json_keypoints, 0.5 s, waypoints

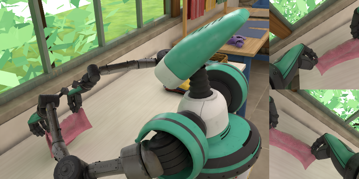R 676 -51 173, -1 14 -99, 100 3 0, 0, tips 16 44 122, 19 58 125, 4 58 126, -12 52 122, -27 53 110. L 671 133 173, 1 -14 -99, -100 -3 -1, 0, tips 19 -44 122, 23 -58 126, 4 -55 124, -12 -51 122, -28 -54 109. Base. Camera -261 801 880, 51 -73 -45, -84 -54 -7
{"right": {"points": [677.4, -67.2, 292.2, 666.4, -51.3, 173.3, 686.4, -50.6, 173.2], "thumb": [15.7, 43.7, 122.2], "index": [19.3, 58.5, 125.5], "middle": [3.7, 58.3, 125.8], "ring": [-12.2, 51.6, 121.5], "little": [-27.0, 53.1, 109.5]}, "left": {"points": [669.4, 150.7, 291.9, 660.6, 133.0, 173.2, 680.6, 133.6, 173.3], "thumb": [18.7, -44.2, 122.2], "index": [22.6, -58.4, 125.9], "middle": [3.8, -54.5, 123.9], "ring": [-12.3, -51.4, 121.5], "little": [-27.8, -53.6, 109.4]}, "base": [0.0, 0.0, 0.000]}

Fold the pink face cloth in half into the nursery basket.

{"right": {"points": [677.4, -67.2, 292.2, 666.4, -51.3, 173.3, 686.4, -50.7, 173.3], "thumb": [18.2, 65.6, 111.2], "index": [19.9, 42.6, 119.2], "middle": [4.4, 48.8, 121.6], "little": [-27.0, 53.0, 109.5]}, "left": {"points": [669.2, 150.9, 292.0, 660.4, 133.2, 173.3, 680.4, 133.8, 173.4], "thumb": [18.6, -66.4, 111.0], "index": [20.3, -41.1, 118.6], "middle": [4.3, -49.1, 121.1], "ring": [-12.3, -51.3, 121.6], "little": [-28.0, -54.4, 109.4]}, "base": [0.0, -22.0, -0.002]}
